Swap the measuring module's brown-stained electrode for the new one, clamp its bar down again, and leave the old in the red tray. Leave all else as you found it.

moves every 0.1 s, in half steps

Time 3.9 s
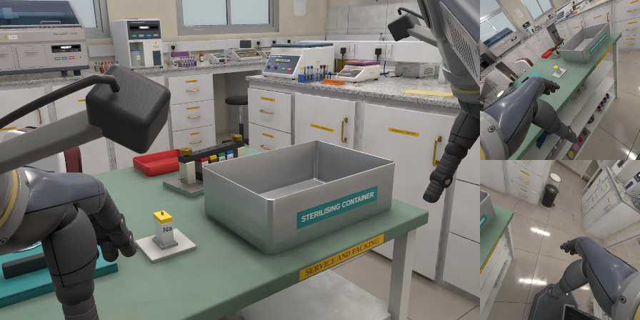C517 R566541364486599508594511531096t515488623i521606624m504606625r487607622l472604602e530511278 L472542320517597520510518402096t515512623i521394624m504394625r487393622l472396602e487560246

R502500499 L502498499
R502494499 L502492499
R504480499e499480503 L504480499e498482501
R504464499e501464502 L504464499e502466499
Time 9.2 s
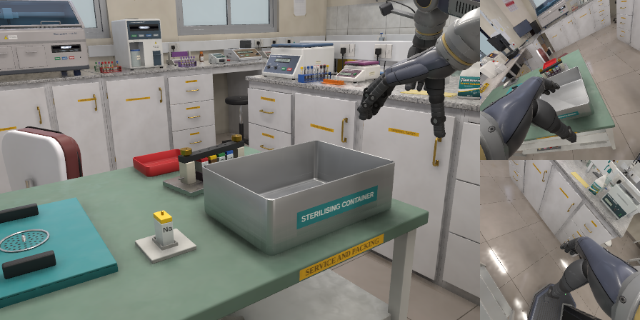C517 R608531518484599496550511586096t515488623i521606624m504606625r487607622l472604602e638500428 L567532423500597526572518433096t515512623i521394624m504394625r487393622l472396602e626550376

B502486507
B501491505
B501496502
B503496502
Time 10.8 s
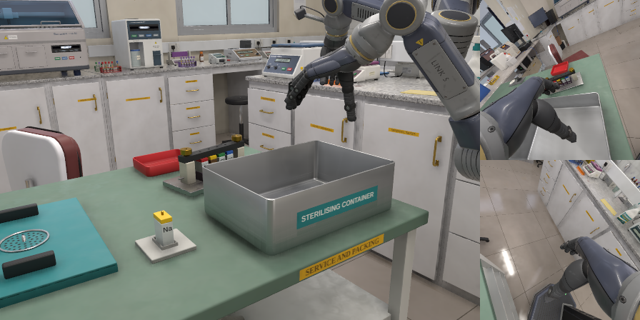C517 R557531558485599493531511594096t515488623i521606624m504606625r487607622l472604602e607500475 L537532456495597525584518450096t515512623i521394624m504394625r487393622l472396602e607550421

B548457528
B545459527
B542462525
B538466522
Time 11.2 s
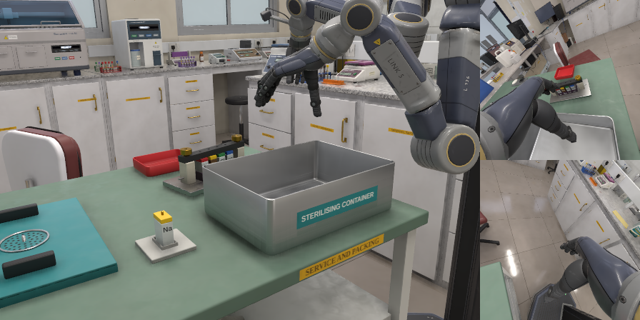C517 R535531571486599492524511597096t515488623i521606624m504606625r487607622l472604602e591500492 L523532468492597525588518457096t515512623i521394624m504394625r487393622l472396602e594550439

B532471519
B526476515
B520481512
B514487508
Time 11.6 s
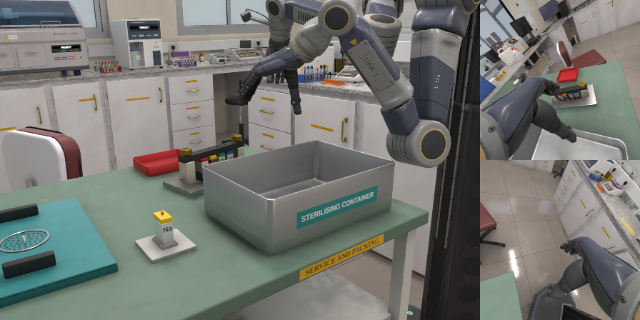C517 R522531577486599491519511597096t515488623i521606624m504606625r487607622l472604602e580500502 L514532474491597524590518460096t515512623i521394624m504394625r487393622l472396602e587550449

B507494504
hold
hold
hold
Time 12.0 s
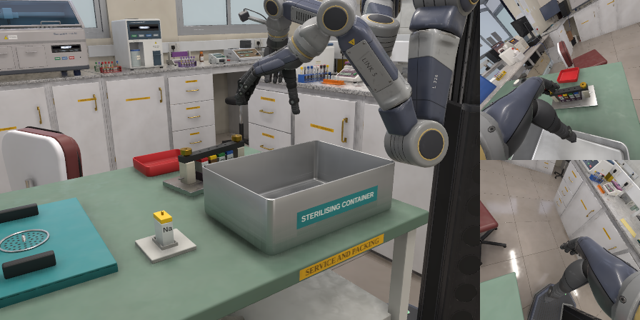C517 R521531577486599492519511598096t515488623i521606624m504606625r487607622l472604602e579500503 L514532473491597525590518461096t515512623i521394624m504394625r487393622l472396602e585550451

hold
hold
hold
hold
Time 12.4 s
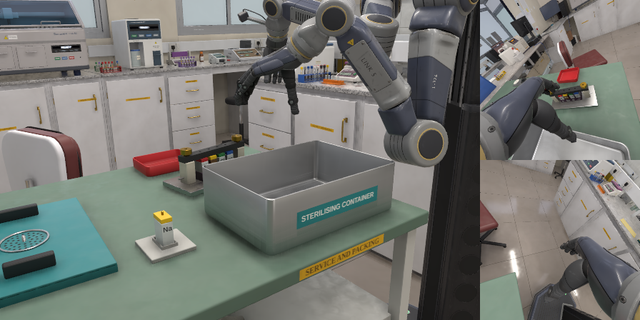C517 R521531577486599491519511598096t515488623i521606624m504606625r487607622l472604602e578500504 L513532474491597524590518461096t515512623i521394624m504394625r487393622l472396602e585550451

hold
hold
Lm500502500
Li498500500m500519499r500511501l500502501
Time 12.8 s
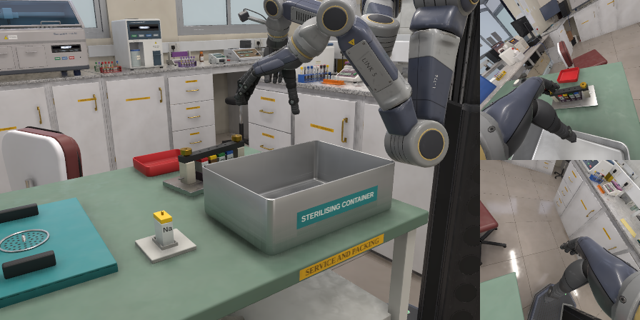C517 R521531577486599492519511598096t515488623i521606624m504606625r487607622l472604602e578500504 L514532474491597524590518461096t515512623i521394624m504396625r487394622l472396602e585550451

Li496500500m500544485r500542494l502524507
Li495500500m502554462r502563467l506554496
Lm502540457r503550448l507560468
Li498500500m502517470l505537455
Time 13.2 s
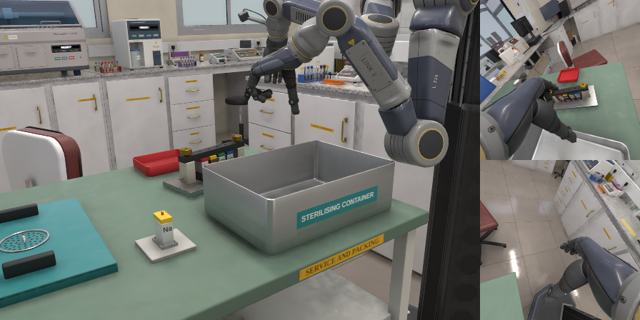C517 R521531577486599492519511598096t515488623i521606624m504606625r487607622l472604602e578500504 L514532474491597524590518461072t515512623i516396624m506455585r490460580l478459585e585550451

Ll501510466
Lm500501494l500500486
Lm500500495r500499495l500499494
Rm500498500
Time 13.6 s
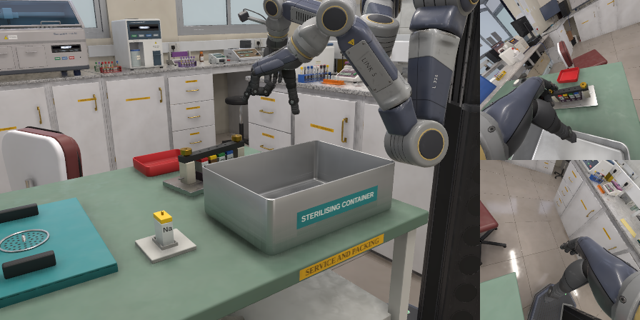C517 R521531577486599492519511598096t515488623i521606624m504606625r487607622l472604602e578500504 L514532474491597524590518461072t515512623i515394624m506457575r490460568l478461561e585550451

Ri498500500m500481499r500489501l500498501 Lr500500498
Ri496500500m500456485r500458494l502476507 Lr500500499
Ri495500500m502445462r502437467l506446496
Rm502460457r503451448l507440468
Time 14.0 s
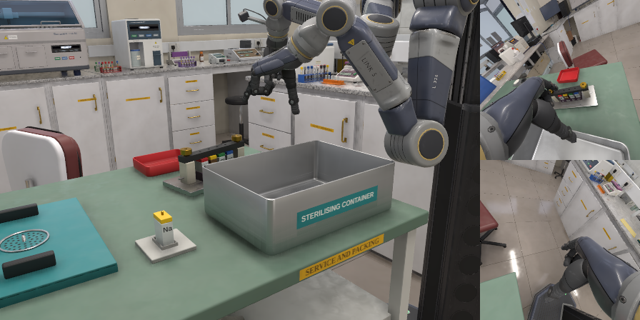C517 R521531577486599492519511598076t515488623i517605624m505552598r489549601l476561605e578500504 L514532474491597524590518461072t515512623i515394624m506457574r490460566l479461560e585550451

Ri498500500m502484470l505463455
Rm501496488l501490466
Rm500499494l500500486
Rm500500495r500500495l500501494
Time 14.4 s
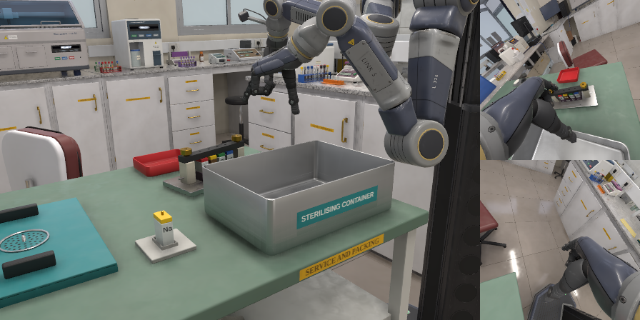C517 R521531577486599492519511598072t515488623i515605624m506543577r490540570l478538563e578500504 L514532474491597524590518461072t515512623i515394624m506457574r490460566l479461560e585550451

Le501498489
Le506494473
Le509492463
Le510490459
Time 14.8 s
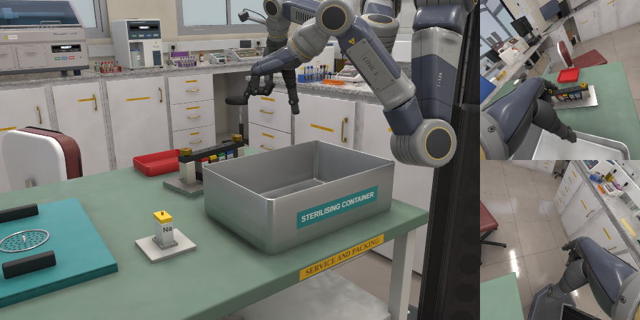C517 R521531577486599492519511598072t515488623i515606624m506544574r490540566l479539560e578500504 L514532474491597524590518461072t515512623i515394624m506457574r490460566l479461560e587549446

Le510488455
Le511484450
L501498502e512480448
Le513474443
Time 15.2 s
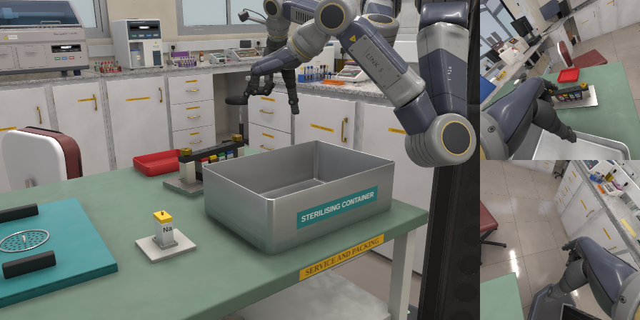C517 R521531577486599491519511598072t515488623i515606624m506544574r490540566l479539560e578500504 L513532474491597524590518461072t515512623i515394624m506457574r490460566l479461560e589546435

Le514470439
L503498503e513464437
Le512458435
Le514450432
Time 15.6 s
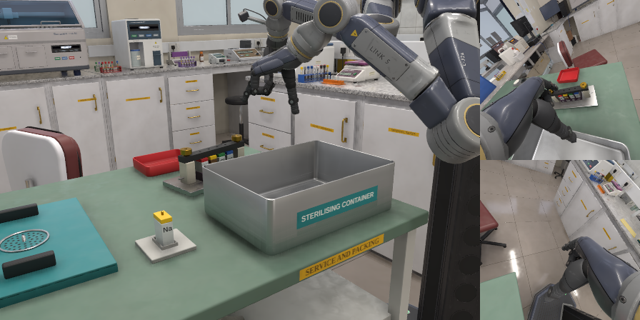C517 R521531577486599492519511598072t515488623i515606624m506544574r490540566l479539560e578500504 L514532474491597524590518461072t515512623i515394624m506457574r490460566l479461560e593537421

Le512442433
Le511436436
Le507432439
Le506426441
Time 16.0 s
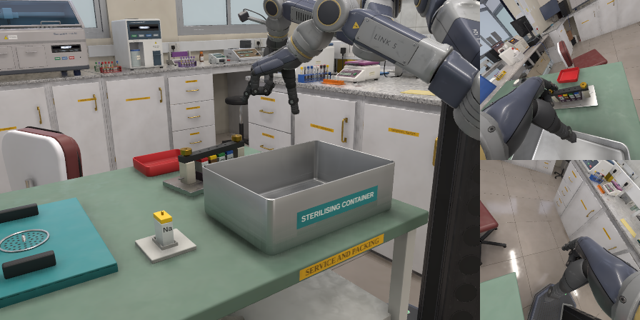C517 R521531577486599492519511598072t515488623i515606624m506544574r490540566l479539560e578500504 L514532474491597524590518461072t515512623i515394624m506457574r490460566l479461560e595523407

Le504420446
L503498501e501442466
Le502478487
hold
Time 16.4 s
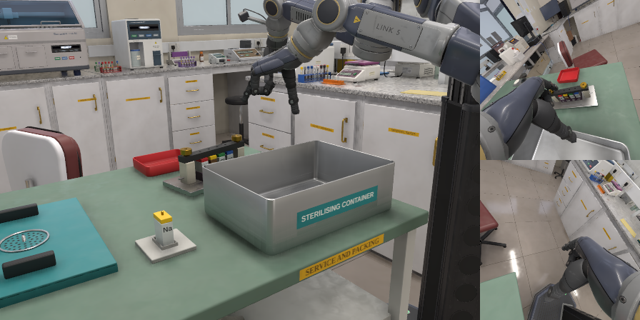C517 R521531577486599492519511598072t515488623i515606624m506544574r490540566l479539560e578500504 L514532474491597524590518461072t515512623i515394624m506457574r490460566l479461560e595511399

hold
R501500502
R497498499499498503500
R489494493499496503500
R479490486497494505500e495504504
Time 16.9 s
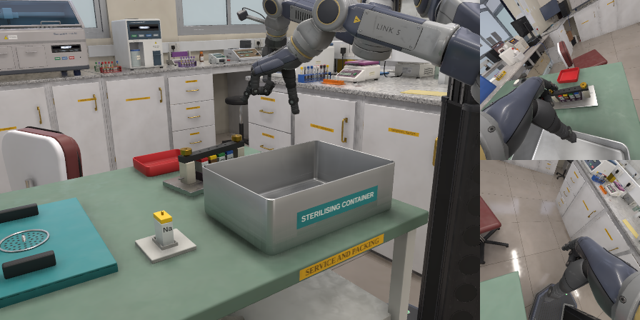C517 R519530575485598490517512598072t515488623i515606624m506544574r490540566l479539560e578500503 L514532474491597524590518461072t515512623i515394624m506457574r490460566l479461560e595511399

R468486481494490508500e493508504
R460480473493486511500e489506506
R453474465494484513500e491506505
R446468457494480513500e486506509
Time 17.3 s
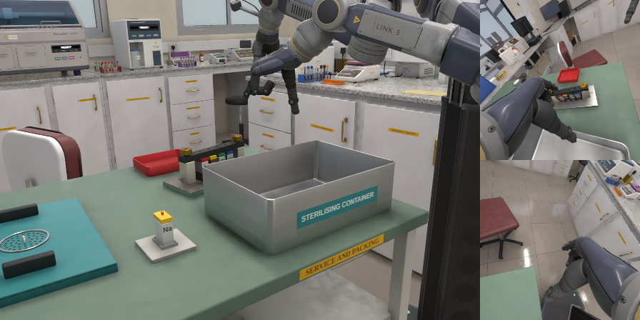C517 R508525568478596484505517598072t515488623i515606624m506544574r490540566l479539560e576502505 L514532474491597524590518461072t515512623i515394624m506457574r490460566l479461560e595511399

R443464447492476513500e486508509
R440460438492472515500e486508509
R441454429494468515500e485510511
R444450419494466515500e483508512
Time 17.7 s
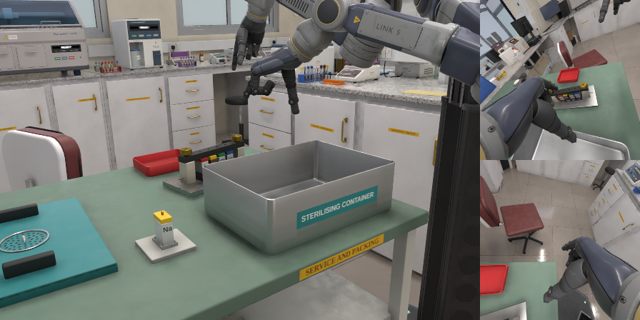C517 R495516552473593474481521596072t515488623i515606624m506544574r490540566l479539560e573503507 L514532474491597524590518461072t515512623i515394624m506457574r490460566l479461560e596511399

R447450410495462512500e480510515
R455452401499456509500e478510516
R465456394500452506500e476512518
R478462387503450503500e477514520
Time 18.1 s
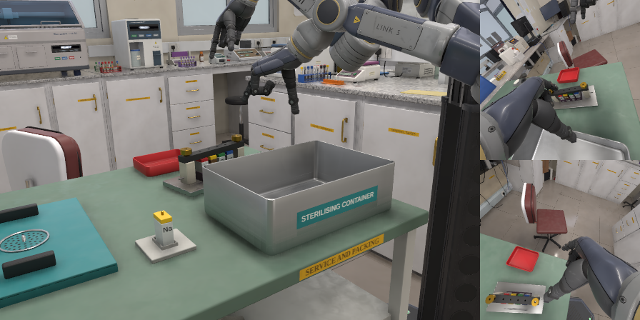C517 R486506528479591466449519584072t515488623i515606624m506544574r490540566l479539560e568506510 L514532474491597524590518461072t515512623i515394624m506457574r490460566l479461560e596511399

R490474385508450499500e476516523
R501486388511448496500e476514523
R513500397516448493500e474512523
R520510413520450489500e471512528
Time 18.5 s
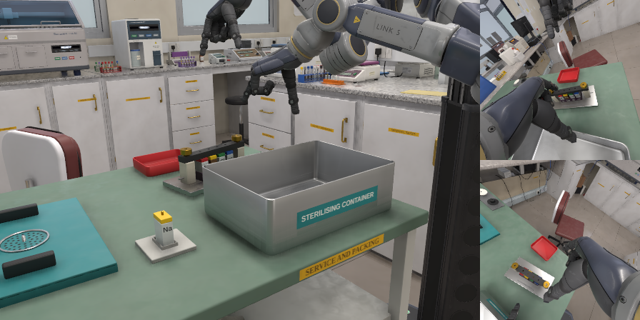C517 R487504504495596472421514560072t515488623i515606624m506544574r490540566l479539560e563509515 L514532474491597524590518461072t515512623i515394624m506457574r490460566l479461560e596511399

R521516434522452491500e467514534
R517516456525454494500e464514539
R510512480525456500500e464516545
R499502498523460507500e462516552
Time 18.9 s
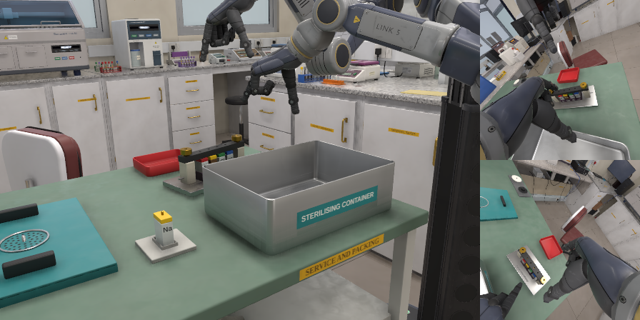C517 R490507496504600492405506532072t515488623i515606624m506544574r490540566l479539560e555512523 L514532474491597524590518461072t515512623i515394624m506457574r490460566l479461560e595511399

R491490511521466514500e460512557
R485478518519472521500e459508562
R483468520516478529500e460504564
R483466520514484531500e462502565
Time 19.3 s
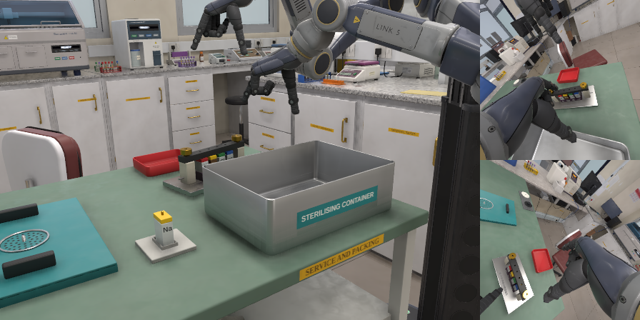C517 R486502500486599507402485512072t515488623i515606624m506544574r490540566l479539560e546514537 L514532474491597524590518461072t515512623i515394624m506457574r490460566l479461560e596511399

R487466517512488532500e464496564
R490470514508490531500e467492566
R495478510507490529500e469488567
R499486509506490525500e472484568
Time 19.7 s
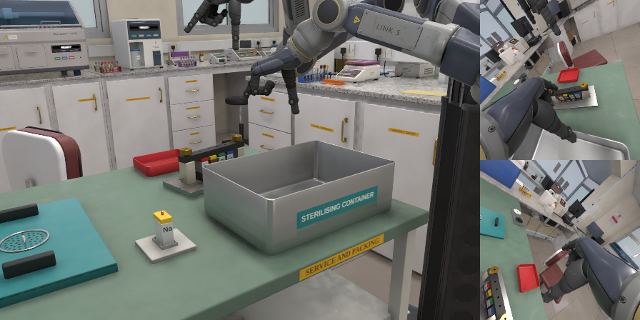C517 R482497503462592512408462503072t515488623i515606624m506544574r490540566l479539560e539512551 L514532474491597524590518461072t515512623i515394624m506457574r490460566l479461560e596512399

R502498506502490518500e476480569
R504514507499490511500e477474571
R506528511496492501500e479468572
R507542516494496494500e482464573
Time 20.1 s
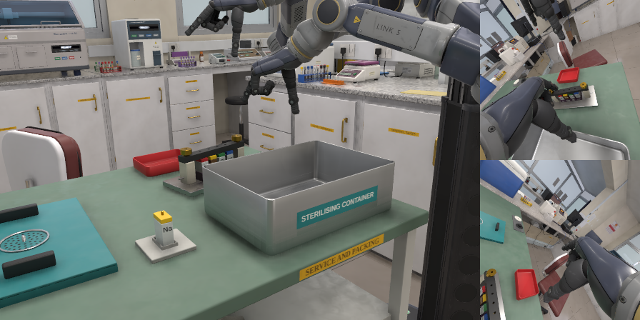C517 R483501504457590508410457497072t515488623i515606624m506544574r490540566l479539560e533507567 L514532474491597524590518461072t515512623i515394624m506457574r490460566l479461560e596511399

R510552524489500487500e486460572
R511558534489504480500e491460570
R514558542491508478500e496460564
R516556548490512476500e500462559
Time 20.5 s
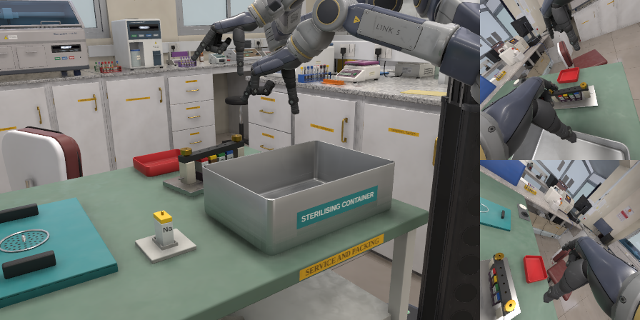C517 R485515511470595503405470504072t515488623i515606624m506544574r490540566l479539560e531498582 L514532474491597524590518461072t515512623i515394624m506457574r490460566l479461560e596511399

R517554551492516475500e503464554
R519550551493518477500e505466547
R521546550493518479500e507470540
R520540548496518480500e507472540
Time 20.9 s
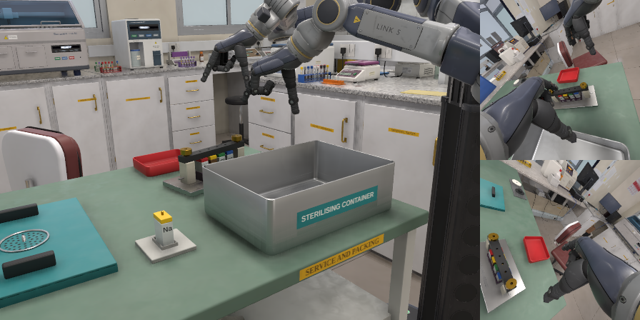C517 R489526522487599501403487519072t515488623i515606624m506544574r490540566l479539560e532491593 L514532474491597524590518461072t515512623i515394624m506457574r490460566l479461560e596511399

R517536547496518482500e507476529
R517530541498516486500e507480529
R516524535498514488500e506484519
R513518527499512490500e505488515
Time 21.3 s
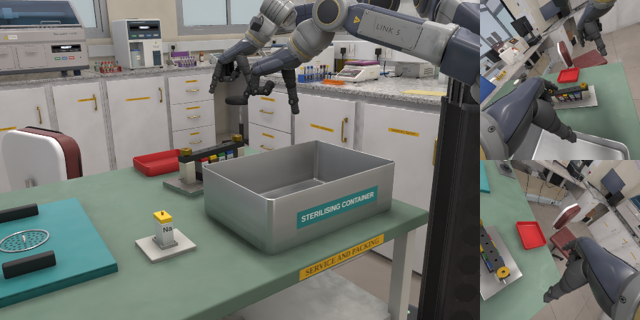C517 R493533531497600500405498531072t515488623i515606624m506544574r490540566l479539560e533486600 L514532474491597524590518461072t515512623i515394624m506457574r490460566l479461560e596512399

R511512520500508494500e503490510
R509508514501504496500e502494508
R504502507499502498500
hold
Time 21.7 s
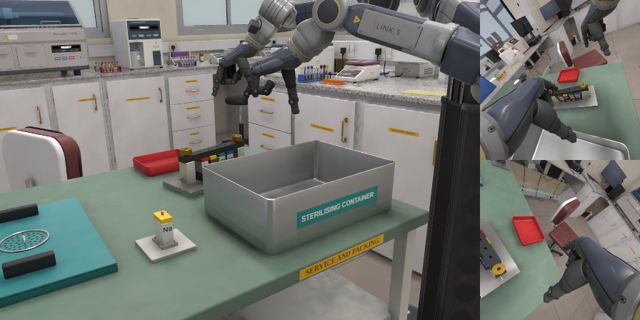C517 R494534533500600500406500534072t515488623i515606624m506544574r490540566l479539560e534485601 L514532474491597524590518461072t515512623i515394624m506457574r490460566l479461560e596511399

hold
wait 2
R505498503
hold
hold
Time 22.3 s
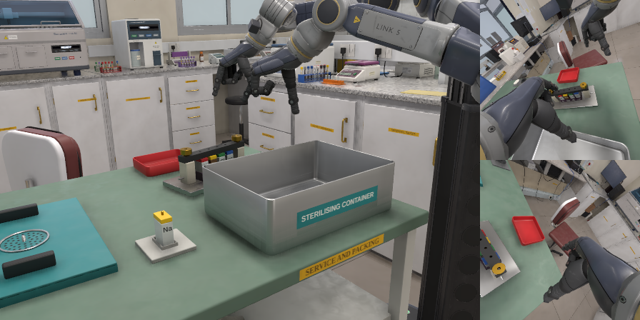C517 R494534533500600500406500533072t515488623i515606624m506544574r490540566l479539560e534485602 L514532474491597524590518461072t515512623i515394624m506457574r490460566l479461560e596511399

Rt500502500i500499500 L490504503496504506500t500498500i500501500
Rt500510501i500491501 L474508504490510514500t500490501i500509501
Rt500513501i500488501 L458514507483516520500t500487501i500512501
R502500499t500515501i500485501 L446520509481520525500t500485501i500515501
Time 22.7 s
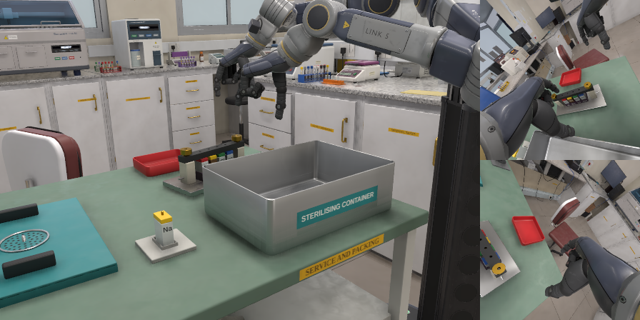C517 R494534533500600500406500534055t515499624i515595625m506544574r490540566l479539560e534485602 L506535474482597516584524451055t515501624i515406625m506457574r490460566l479461560e592512400

R503504491497500509500t500513500i500486500 L432524510478526528500t500487500i500514500
R505508477492500520500t500513500i500487500 L421526509475532525500t500487500i500513500e434478505
R507518458485500530500t500514500i500486500m500500499r500500499l500500499 L410528508477538512500t500485500i500514500m500500499r500500499l500500499
R508526441484500535500t500503500i500497500m500500501r500501500 L401528507479540494500t500497500i500503500m500500501r500499500
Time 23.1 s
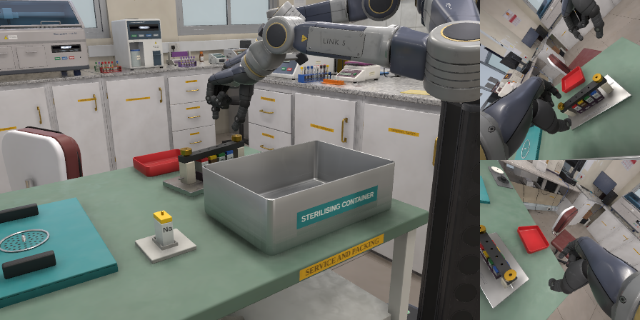C517 R495537525483598492407487534030t515516624i515577625m506544574r490540566l478539559e534488600 L487541475474596505565521427029t515484624i515423625m506457574r490460566l478461559e577507401

R506532422493500517500t501512499i501488499m500500499r500500499e479526429 L403522506484538482500t501488499i501512499m500500499r500500499
R502536411504500492500t500498500i500503500m500500501r500500501e473512404 L415516509489534472500t500502500i500497500m500500501r500500501
R499536418510500474500l501500501e478506402 L429518508493530471500l501500501
R498534437514500466500 L443522506494524477500
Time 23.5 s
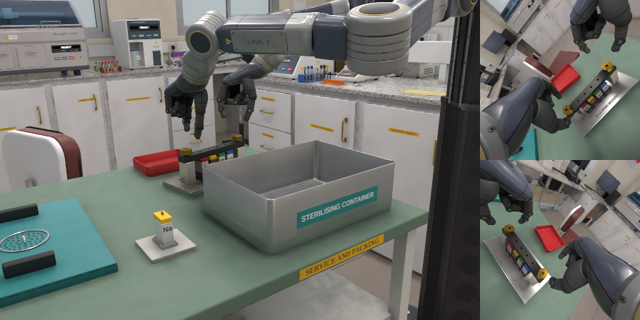C517 R494546508491600496406493534031t515515624i515578625m506544575r490540566l479539560e529492581 L469547476495600502546504411030t515484624i515422625m506457574r490460566l479461560e551498413

R501532466511500475500 L468526504496514487500
R505532488505500488500r500500499 L490526503496506495500
R504520499 L501518502
hold
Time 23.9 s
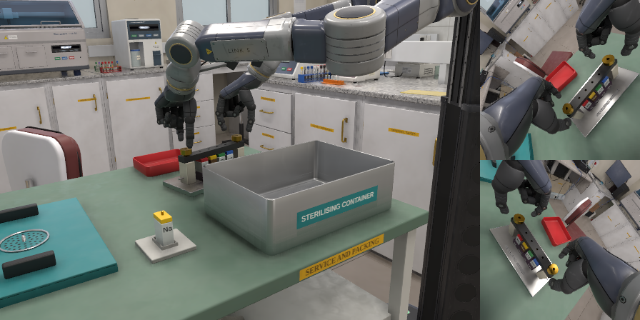C517 R495551504500600500406500534033t515514624i515579625m506544575r490540566l479539560e529494573 L466551477500600500542500409032t515485624i515421625m506457575r490460567l479461560e545499420

hold
hold
hold
hold
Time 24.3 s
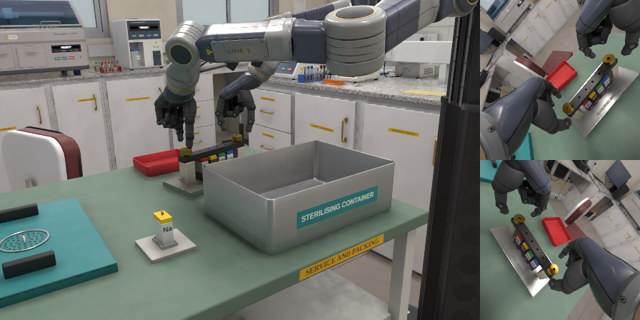C517 R495551504500600500406500534033t515514624i515579625m506544575r490540566l479539560e529495573 L466551476500600500542500409032t515485624i515421625m506457575r490460567l479461560e545499420

L506496504
hold
hold
hold
